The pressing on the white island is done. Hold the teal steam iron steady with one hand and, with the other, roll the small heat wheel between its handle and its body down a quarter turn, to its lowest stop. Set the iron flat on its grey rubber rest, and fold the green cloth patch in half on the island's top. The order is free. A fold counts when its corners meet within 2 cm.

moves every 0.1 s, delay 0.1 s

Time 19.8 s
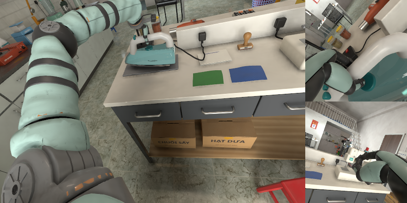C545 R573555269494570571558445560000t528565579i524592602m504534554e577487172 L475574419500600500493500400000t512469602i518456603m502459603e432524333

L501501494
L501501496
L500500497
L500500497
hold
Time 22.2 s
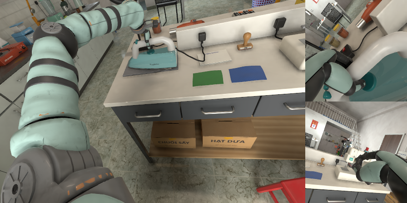C544 R573555269493570571558445560000t528565579i524592602m504534554e576487172 L476578419500600500493500400005t512472603i518453603m505457604e432524334

Lt501514502i500485502m501482501
Lt501518502i500477502m500476501
Lt500518501i500480501m500479501
Lt500511501i500489500m498487501
Lt500505500m498494501
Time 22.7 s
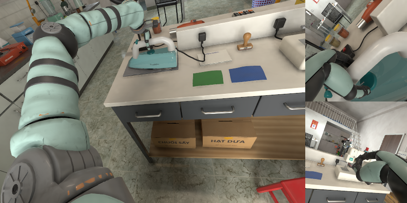C544 R573555269494570571558445560000t528565579i524592602m504534554e577487173 L476578419500600500493500400048t513491604i518429605m506431605e432524334

hold
hold
L500496498m499500500
L500487498
L500478498
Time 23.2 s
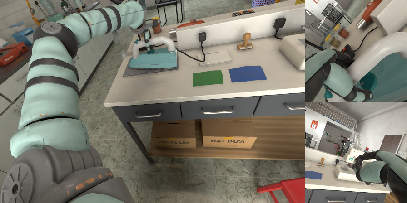C544 R573555269494570571558445560000t528565579i524592602m504534554e577487173 L476577419500600500493500400054t513494604i518428605m504427606e432524334

L499472498
L499468498
L500467496
L501468492500501501500t500502500i500498500m500498500
L503471482500502501500t500508500i500492500m500492500
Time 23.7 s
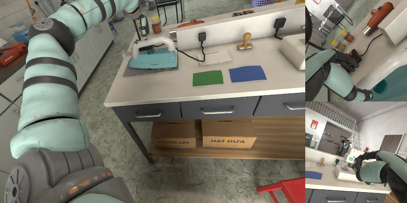C544 R573555269494570571558445560000t528565579i524592602m504534554e577487173 L476562418500600500493500400054t513494604i518427605m503427606e432522333

L505475470500504500500t500508500i500492500m500492500
L506478459500505500500
L508479452500505500500t500503500
L509480451500506500500
L508482454499506500500
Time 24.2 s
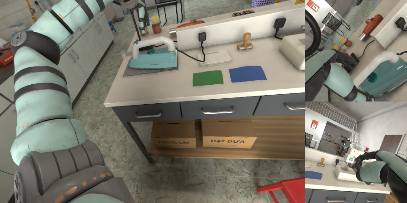C544 R573555269494570571558445560000t528565579i524592602m504534554e577487173 L479550399501600501485501401070t513502604i518419605m503419606e420525330

L506486464499504501500
L504490475499503501500
L503494486
L501497494
hold
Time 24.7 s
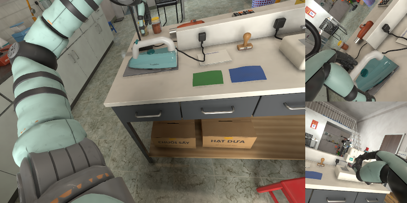C544 R573555269494570571558445560000t528565579i524592602m504534554e577487173 L482545385500600501479501402071t512503604i518419605m503419605e415529329

hold
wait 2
L500499499
L500500500
hold
hold
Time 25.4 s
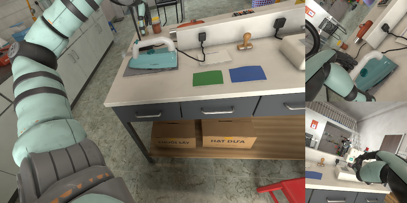C544 R573555269494570571558445560000t528565579i524592602m504534554e577487173 L482545386500600500479500402071t512503604i518419605m503419605e415528329

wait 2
L499498498
L497498499499501499500
L495499501499502499500
L493500502499503499500
L493502503499503499500e498509502
L494503503499504499500e499513504
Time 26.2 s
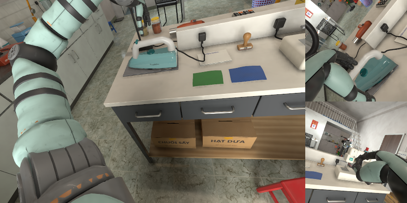C544 R573555269494570571558445560000t528565579i524592602m504534554e576487173 L480546387501600499476499403071t512503604i518419605m503419605e414530329

L497505503498506498500e501514505
L502508503497508498500e503515506
L507510502497510498500e505517507
L514510500498513497500e509516509
L521510498498514498500e514517511
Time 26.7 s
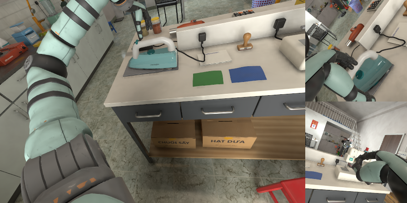C544 R573555269494570571558445560000t528565579i524592602m504534554e577487173 L480551389504600494463496407071t512503604i518419605m503419605e415539332

L527508496498516498500e520518514
Re501500501 L533505494499517498500e524515514
L538502491501518498500e527509514
L541498488502519499500e529506513
L541494486503518499500e530503512
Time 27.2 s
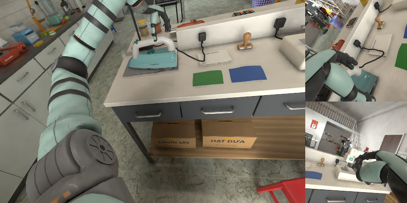C544 R573555269494570571558445560000t528565579i524592602m504534554e576487172 L497555387504599490436495423071t512503604i518419605m503419605e425546338

L540490485504517499500e530501510
L536488484504516500500e528497508
L531488485504514500500e525496506
L526489487504511500500e523497505
L520489489504509500500e517496503
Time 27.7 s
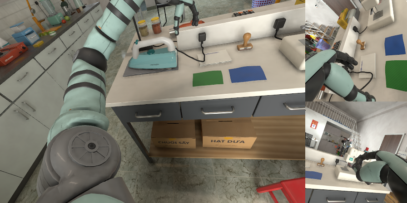C544 R573555269494570571558445560000t528565579i524592602m504534554e576487173 L518551379501600496415498447071t512503604i518419605m503419605e440545343

L513492491503506500500e512497502
L506495494502503500500e506499501
L502497497
hold
hold
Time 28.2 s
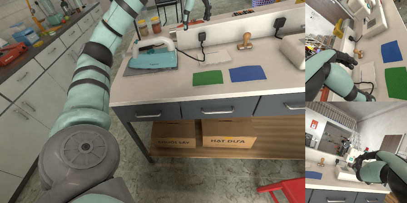C544 R573555269494570571558445560000t528565579i524592602m504534554e576487173 L524548376500600500410500455071t512503604i518419605m503419605e445543344

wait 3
L499498499
hold
hold
L499500498500501500500
L502508498500504500500
L505518498500508500500
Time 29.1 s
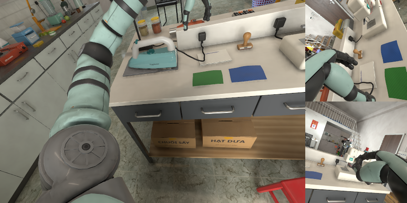C544 R573555269494570571558445560000t528565579i524592602m504534554e576487173 L524549376500600500410500457071t512503604i518419605m503419605e445543344

L507528498500512500500
L509535498500515500500
L510538497500516500500
L510538497500516500500
L509538497500516500500
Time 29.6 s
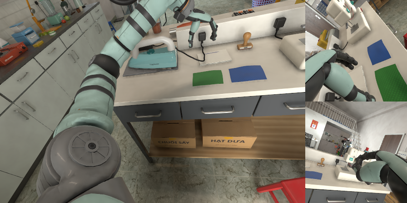C544 R573555269494570571558445560000t528565579i524592602m504534554e576487173 L529567375500600500402500481071t513503604i518419605m503419605e446553344

L510537497500516500500
L510536497500515500500
L509534498500514500500
L507526498500511500500
L504517498500508500500
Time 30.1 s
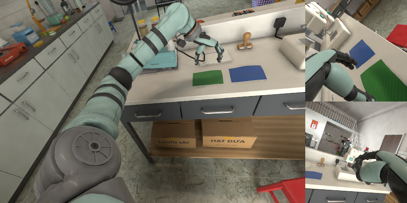C544 R573555269494570571558445560000t528565579i524592602m504534554e576487172 L534588375500600499401500510071t513503604i518419605m503419605e452566343

L502508498
L500501498501501500500
hold
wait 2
Lt500501500i499498500m500505499
Lt500503500i497496500m500520493
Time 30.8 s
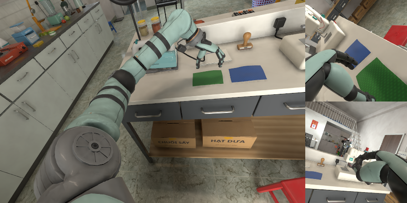C544 R573555269494570571558445560000t528565579i524592602m504534554e576487173 L535592375500600500401500515071t513503604i518419605m503419605e454569343

Lt500506499i496494499m501538477
Lt500507499i496494499m502537464
Lm502522469
hold
Lm500502494
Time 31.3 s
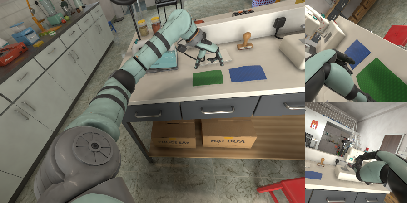C544 R573555269494570571558445560000t528565579i524592602m504534554e576487173 L535592375500600500401500515061t512510603i513411604m505462572e454569343

Lm500501495
L500499498t501497501i500507502m500500496
L500506496500499499500t501495501i500508501
L500513494500497499500t500496501e498514496
L499515495500497499500t500494501i500502500
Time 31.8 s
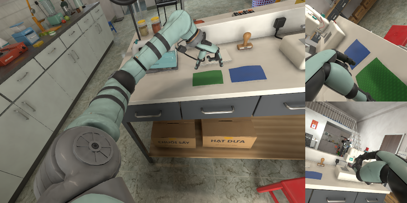C544 R573555269494570571558445560000t528565579i524592602m504534554e576487173 L535594374500600500401500515056t513508604i513417605m505463563e453570342

L499514496t500492501i500506501m500500499
L500513497t500497500i500500501
L500510498i500499500
L499505499
hold
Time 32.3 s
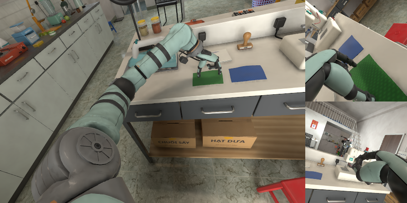C544 R573555269494570571558445560000t528565579i524592602m504534554e576487172 L535602373501600500401501512048t513502605i513420606m505463562e452576340

hold
L500498498
hold
L500499499
L500500499
L500500499
L499500499
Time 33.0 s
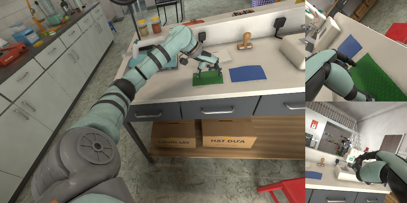C544 R573555269494570571558445560000t528565579i524592602m504534554e576487173 L535603373501600500401501512049t513503604i513419605m505463562e452576340

L499500498
L500500498
L500501499
L500501499
hold
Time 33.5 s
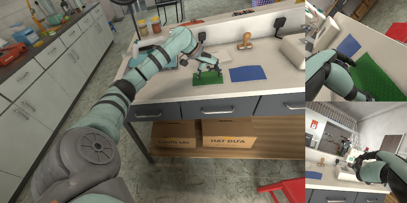C544 R573555269494570571558445560000t528565579i524592602m504534554e576487173 L535604373501600500401501512049t513503604i513419605m505463562e452577340

L499501499
L499502499
L500498499
hold
hold
hold
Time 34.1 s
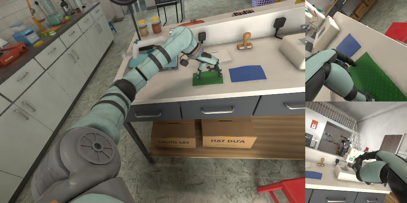C544 R573555269494570571558445560000t528565579i524592602m504534554e576487173 L535604373501600500401501512049t513503604i513419605m505463562e452577340

Lt499499500
L499499499
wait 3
L499500498500497499500
L499500497500493499500
L499499496500488500500t500499501
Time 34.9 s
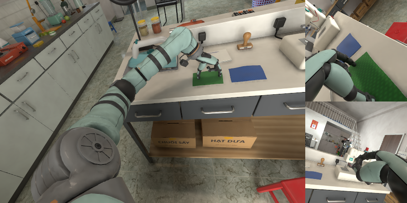C544 R573555269494570571558445560000t528565579i524592602m504534554e576487173 L535604373501600500401502510049t512503604i513419605m505463562e451577340

L499499495500485500500
L499499495500483499500t502499501
L499499495500482499500t503499500
L499500495500482499500t504499500
L499500495500483499500
